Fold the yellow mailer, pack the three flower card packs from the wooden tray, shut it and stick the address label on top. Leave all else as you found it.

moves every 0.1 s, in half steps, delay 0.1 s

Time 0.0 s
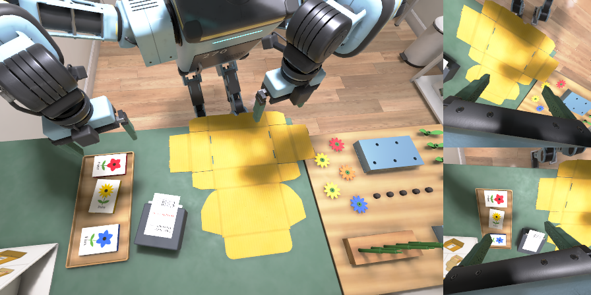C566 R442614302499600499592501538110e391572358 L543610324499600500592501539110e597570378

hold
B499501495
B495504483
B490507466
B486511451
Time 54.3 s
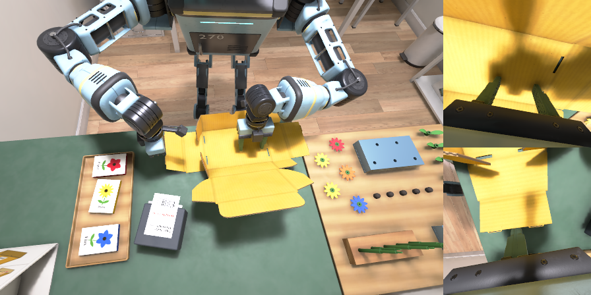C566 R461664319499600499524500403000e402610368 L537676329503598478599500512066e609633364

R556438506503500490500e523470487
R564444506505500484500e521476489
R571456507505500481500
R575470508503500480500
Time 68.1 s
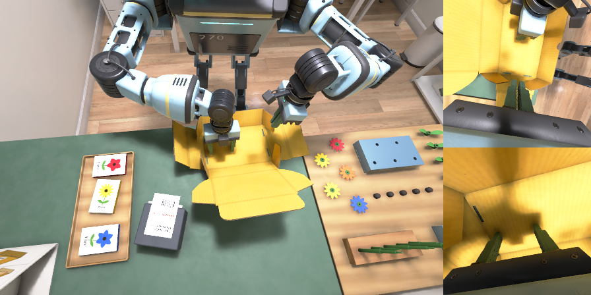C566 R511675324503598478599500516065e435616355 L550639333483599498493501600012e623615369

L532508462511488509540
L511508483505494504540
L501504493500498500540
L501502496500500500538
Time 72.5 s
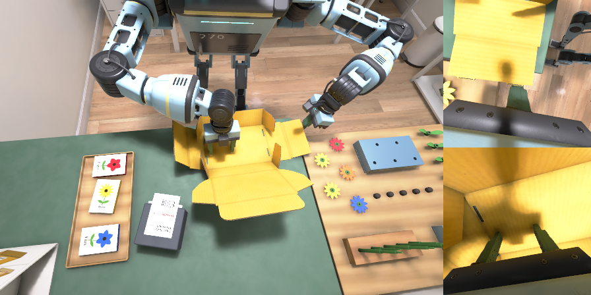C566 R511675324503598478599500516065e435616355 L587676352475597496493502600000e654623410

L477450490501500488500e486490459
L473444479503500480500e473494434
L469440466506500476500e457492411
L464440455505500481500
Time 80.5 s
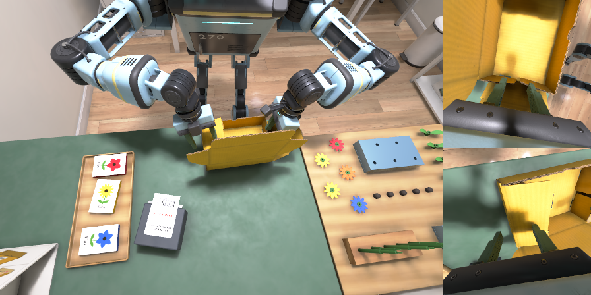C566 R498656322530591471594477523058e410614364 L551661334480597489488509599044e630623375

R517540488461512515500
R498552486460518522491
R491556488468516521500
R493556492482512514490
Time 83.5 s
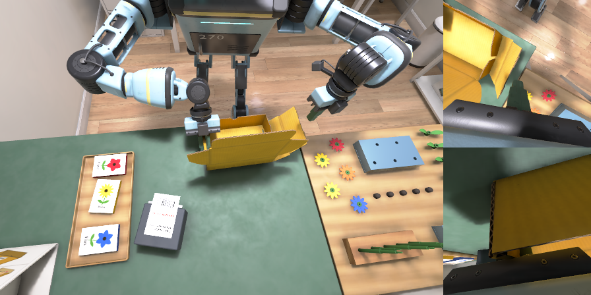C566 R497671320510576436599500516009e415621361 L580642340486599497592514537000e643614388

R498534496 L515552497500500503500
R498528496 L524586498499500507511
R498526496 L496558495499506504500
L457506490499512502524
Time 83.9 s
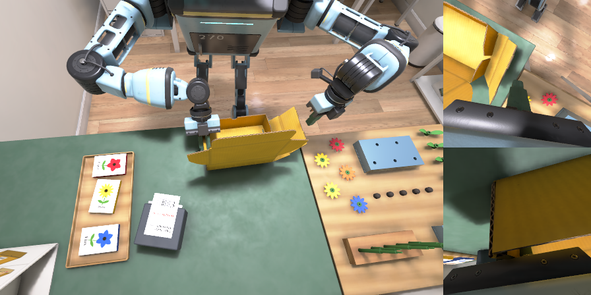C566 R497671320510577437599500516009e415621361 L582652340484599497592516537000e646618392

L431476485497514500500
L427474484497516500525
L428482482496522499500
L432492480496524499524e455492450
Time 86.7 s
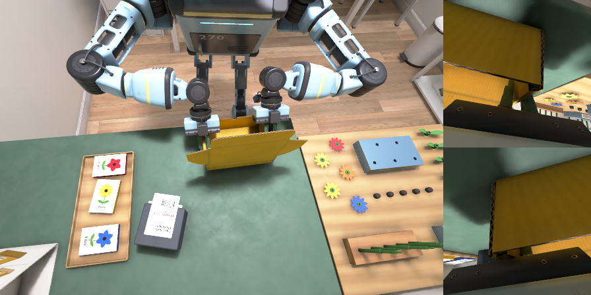C566 R497671320509577437599501515009e415621361 L552668330508576435599503515014e625631373

hold
L501508498504500495495
L501512498505500496504
L498516499504500498500
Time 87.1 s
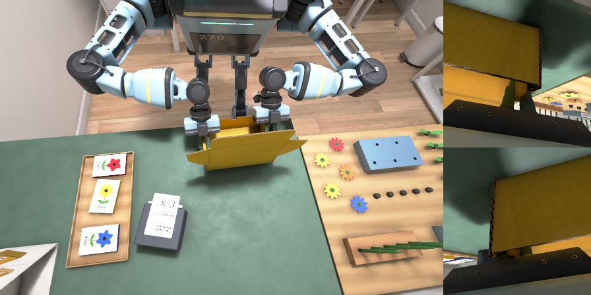C566 R497671320509577437599501515009e415621361 L553668330509576435599501515010e625631372

L500516497504498498504
L501512496501500498500
L502508497501500498492
L504502498
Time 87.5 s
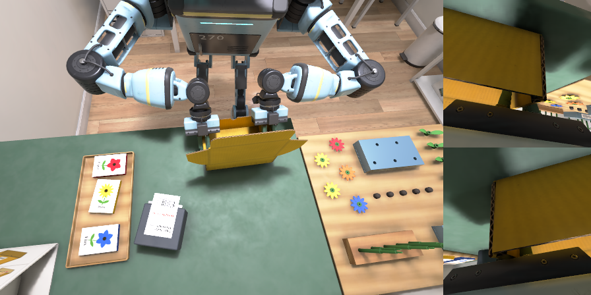C566 R497671320510577437599500515009e415621361 L552671330510576436599500515019e624632372

L504498498500498500482
L502498497500500500500
L500498497
hold
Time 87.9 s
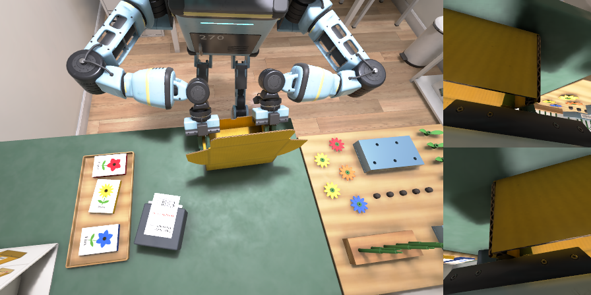C566 R497671320510577437599501516009e415621361 L553671330510576436599500515009e625631373

hold
hold
L500514497502500501506
L500528497
L500538497
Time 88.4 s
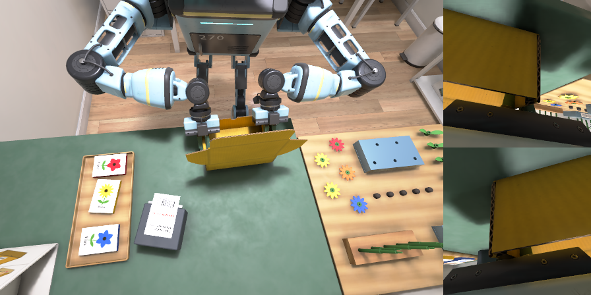C566 R497671320510577437599500516009e415621361 L553671330510576436599499515009e625632373

L501548498
L501548498
hold
hold
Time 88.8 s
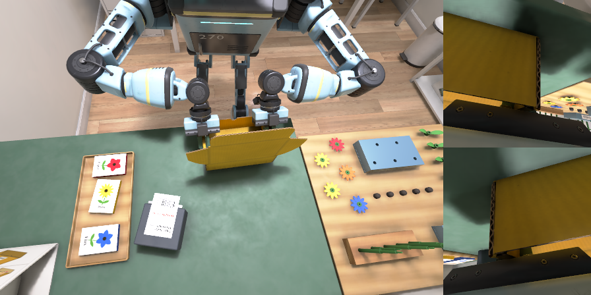C566 R497671320510577437599500516009e415621361 L553672330510577437599500515010e625632373

hold
hold
R502518497498500499513
R501506498500500500523
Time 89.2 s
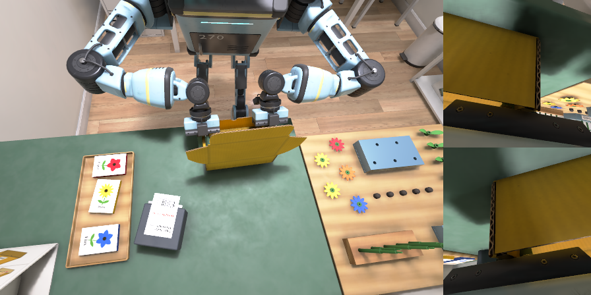C566 R497671320510577437599500516011e415621361 L553672330510577437599500515009e625632373

R501480506509500502500
R497450513519500502500
R493416522532502502500
R484406523541508499487
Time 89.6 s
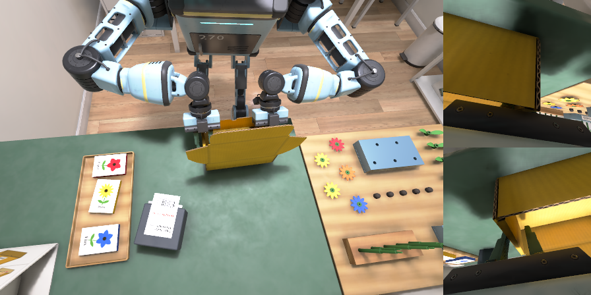C566 R497664323509584446599500515032e415617361 L553672330510577437599500515009e625632373

R469426501535522481500e468462516
R452458473522538462479e436494534
R442474457516548454500
R442478450516550454493
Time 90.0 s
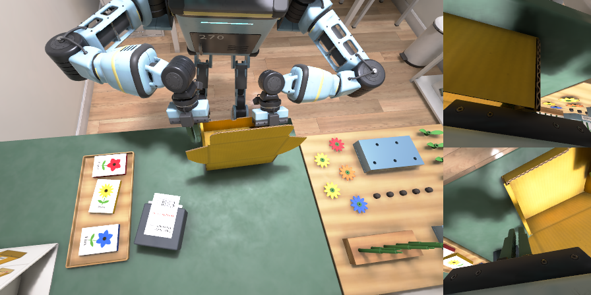C566 R489650322517591462598479494007e408610364 L553672330510577437599500515009e625632373

R455482440519546456500
R469486426523540460500
R492492415530530468500
R511498407535522474500
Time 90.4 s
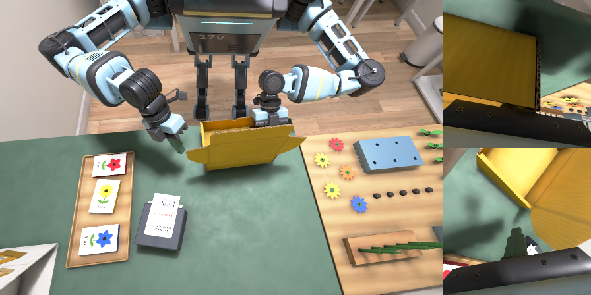C566 R480646309534589468580455460000e399614370 L553672330510577437599500515009e625632373

R532502426529512479500
R550506468515504481500
R550506511503500487500
R530508546495502496500
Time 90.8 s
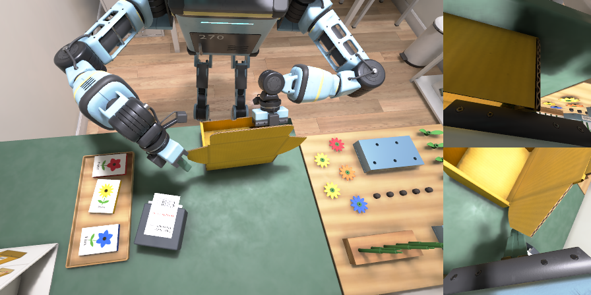C566 R487646298546587480569451446000e410616364 L553672330510577437599500515009e625632373

R518508562489504504500
R523508566485504506500
R536506558483504512500
R548504542480506520500
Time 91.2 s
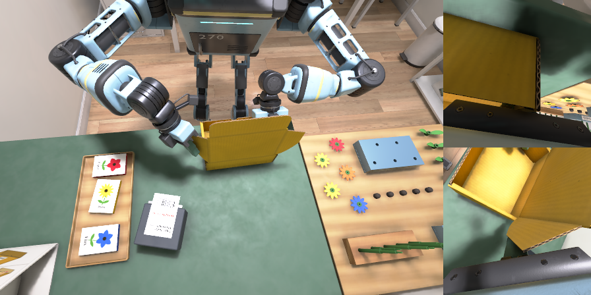C566 R492646311543586471569448449000e405617367 L553672330510577437599500515009e625632373

R562504525479508524500
R566504506480508525500e576468460
R565504485482506524500
R560504465483506522500
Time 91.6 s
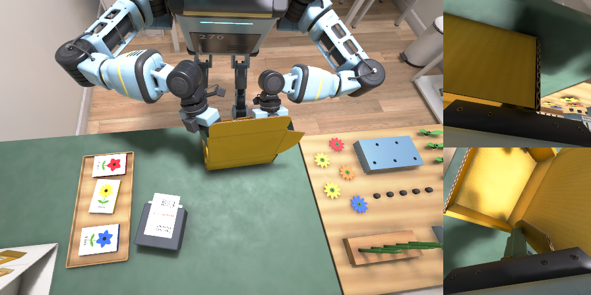C566 R504646315526586456574453452000e414612361 L553672330510577437599500515009e625632373

R545504464488504516500
R524504478494502508500
R492504501502500497500
R459502527513494487500
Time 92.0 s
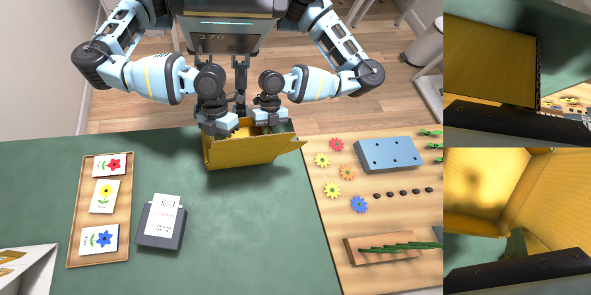C566 R511646311517584449577456453000e427609356 L553672330510577437599500515009e625632373

R431502537519490482510 L501532496498500499512
R414500532522486482500 L501522496
R406498536518482493533 L501502498500500500522
R398492550511478511500 L502478504503498500500
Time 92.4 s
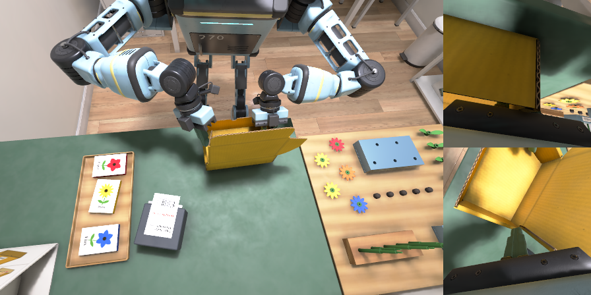C566 R496646318531587462575453453000e410613363 L553673330509579439599500515028e625632373

R395484563510474520540 L499446514514498501500
R396474572516472522540e433470554 L497416530532500504500
R398468576521470522540e445468551 L505412542537494514491e511436496
R403460576527466521528e454470546 L522430553532480527500e543440523
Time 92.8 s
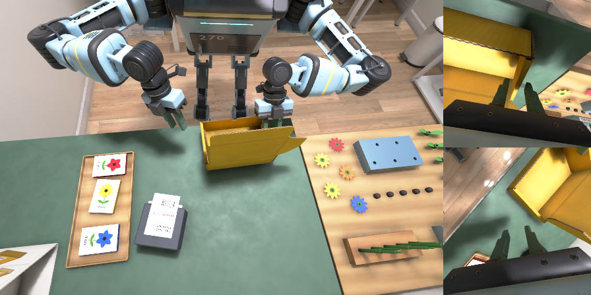C566 R474642332524594476588468465039e394609375 L552659335507588452599501516030e624626371

R428466560524472518500 L539450561525468537488e565464550
R464482530513486510500 L549460564518462542500
L552464563515460542489
L551466562514458544500
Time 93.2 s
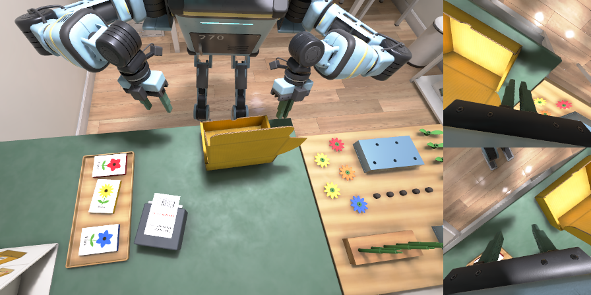C566 R462637342518598491595480476060e387605382 L561648347491594467589522540004e636617380

L543466549517478531530
R499500502 L535468527519516505500
L527470511520546488540
L523470503519556482540
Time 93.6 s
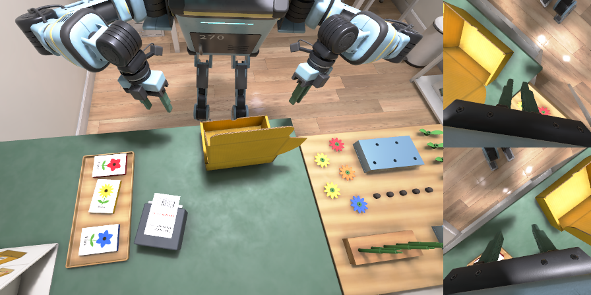C566 R462637343518598491595481476060e387605382 L569641355479595479584529546025e648615396

L519478502514544485528
L510490503508522493500
hold
L500500500
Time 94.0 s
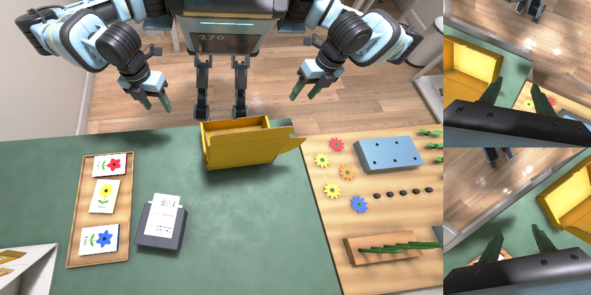C566 R462637342518598491595481476060e387605382 L573637356483598492595519525060e646613392

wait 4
R500500503 L499500502
R501500506 L499500504
hold
hold
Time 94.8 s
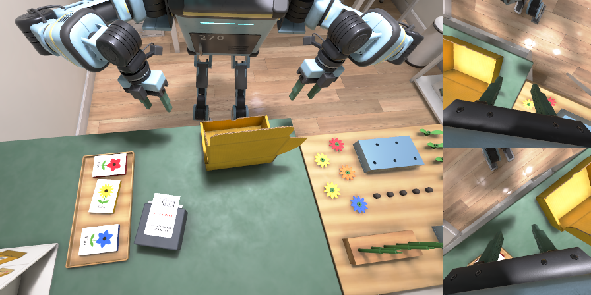C566 R462637343517598491595481476060e387605382 L572637357483598492595519525060e646613392

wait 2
B500497503
B501492507
R498500499 B502487513
B502481517
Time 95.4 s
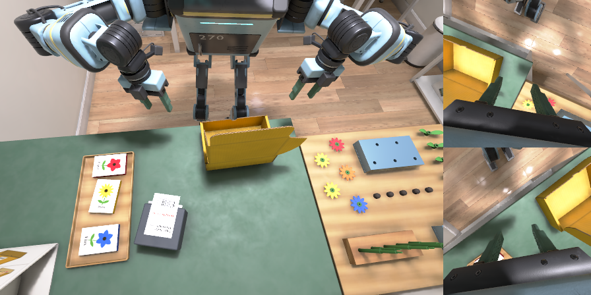C566 R462637343517598491595481477060e386605381 L572637357483598492595519526060e645613393

B502476522
B503472526
B504469530
B504467532
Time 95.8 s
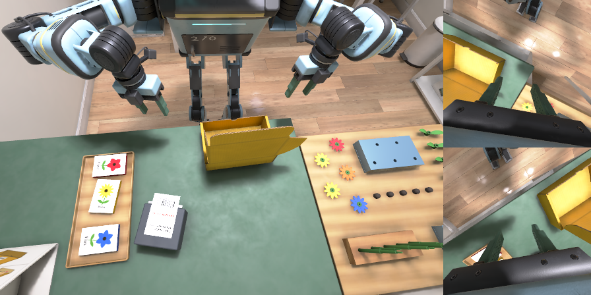C566 R460637338518598492597481483060e382605372 L569637360483598490593519532060e639613401

B504465533
B504463534
B504463535
B504464534
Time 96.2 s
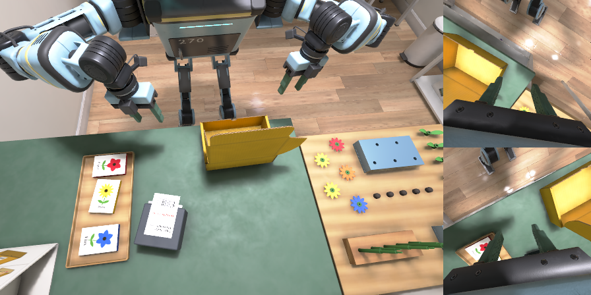C566 R457637331519598494598481492060e376605357 L563637364484598489589519541060e629613411

B504466532
B504468530
B503472527
B503475524
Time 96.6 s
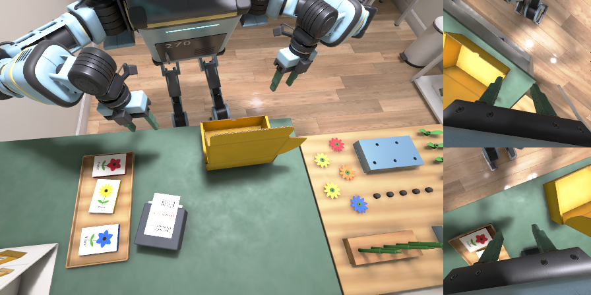C566 R454637324519598496598481502060e371605342 L557637367486598487585519549060e618613421

B502479520
B502484515
B501490509
B500496504
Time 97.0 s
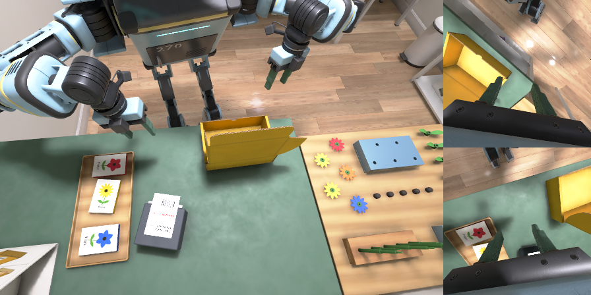C566 R453637320520598497598481508060e369605333 L553637368487598487582519555060e611613426

hold
hold
hold
hold
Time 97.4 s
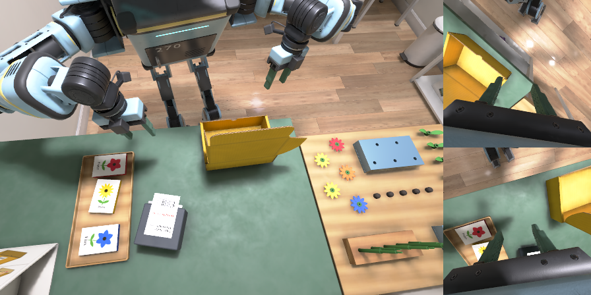C566 R453637320519598497598481509060e369605332 L553637369486598486581519555060e610613427

hold
hold
R468518463488504506515
R436536425474510510528
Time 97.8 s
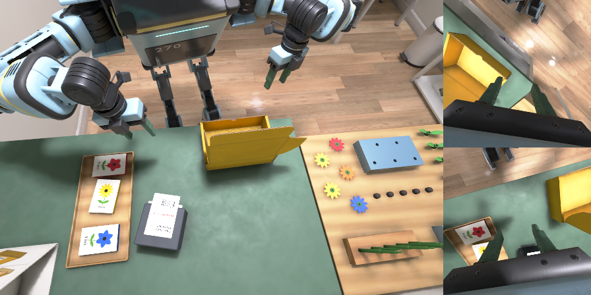C566 R453637319519598496598481509061e369605332 L553637369486598487581519555060e610613427

R421546409469512511500
R423548410469512511500
R425552411470512512500
R426554412470512512500e462514529
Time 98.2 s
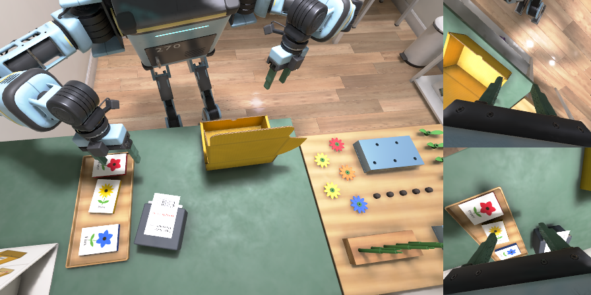C566 R436647300509596474600491503088e360609337 L552637369486598486581519555060e610613427

R428558414469512511500
R432554422469512511500
R455536450481508508500
R485512481
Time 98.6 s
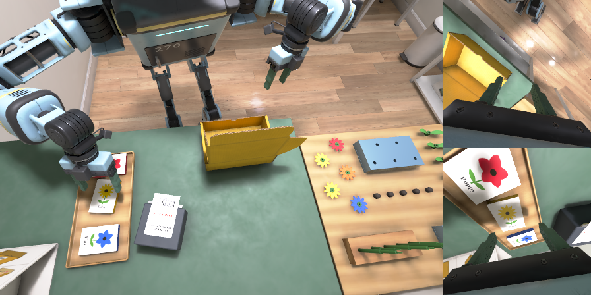C566 R421658283498589454600500496088e354613343 L552637369486598487581519555060e610613427

hold
hold
hold
R492536501500496500500
R486566502500494500500
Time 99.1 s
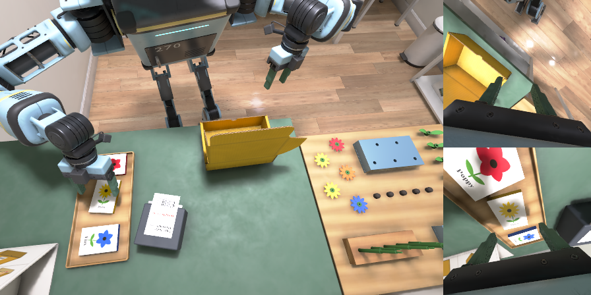C566 R421659282498588453600500495088e353613343 L553637369487598487581519555060e610613427

R489558501
R494532501
R500524500
R500526500500500500483
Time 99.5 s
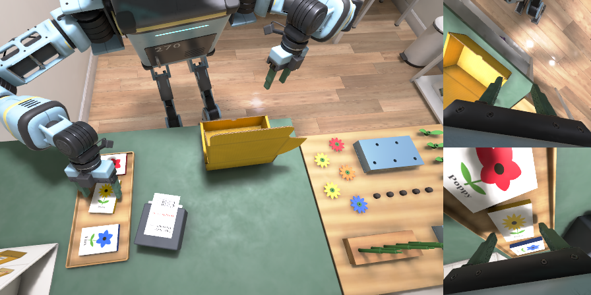C566 R419669282499588453600500498088e352617345 L552637369487598487581519555060e610613427

R500518500
hold
hold
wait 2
R505452504
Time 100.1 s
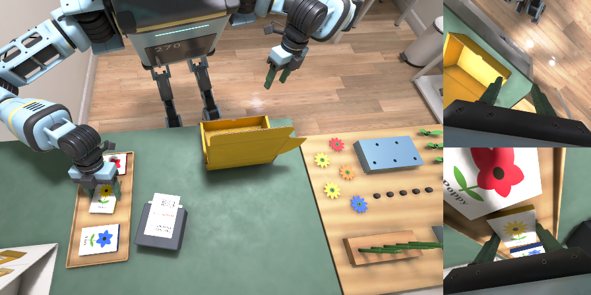C566 R419673282499588453600500498073e352618345 L553637369487598487581519555060e610613427

R516406512
R541402535498496499500e514468485
R567432560500494500500
R586450575499492502500
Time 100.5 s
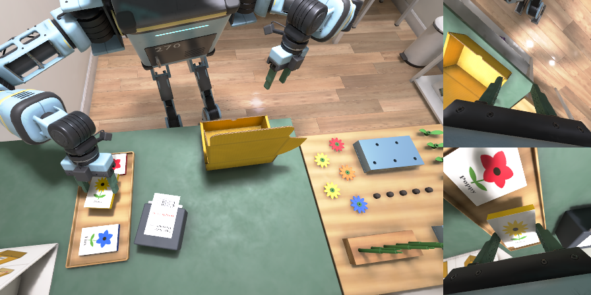C566 R423659286500588453600500499073e353614344 L553637369487598487581519555060e610613427

R593458579499492502500
R594468581500492500500
R596474582500492500500e583482448
R598484583500492500500e598480449
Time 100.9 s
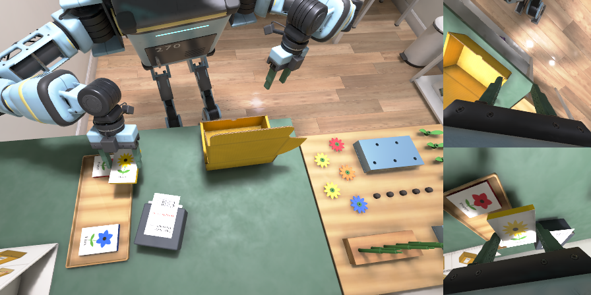C566 R442649302502588453600500505073e365611334 L553637369487598487581519555060e610613427

R598492583500492500500e605484452
R599502584501490498500e616478461
R599508584501492498500e622458470
R601510578500492500500e633450482
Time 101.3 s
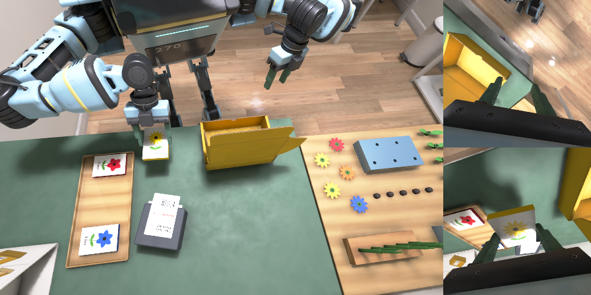C566 R463648320505588453599500511073e387607324 L553637369487598487581519555060e610613427

R607512570502492501500e636452494
R615510551e635462506
R622508532e630478515
R626506514e621500520
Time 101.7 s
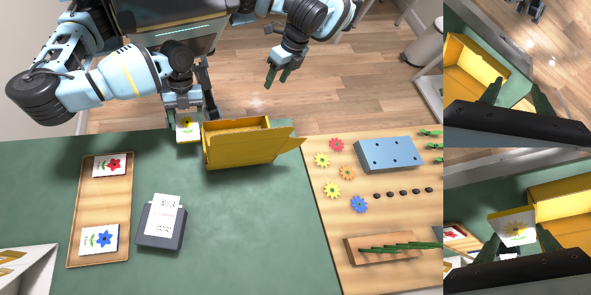C566 R487650335507588454599500516073e416597322 L553637369487598487581519555060e610613427

R625506498e609508526
R618512472
R604520451
R566544455
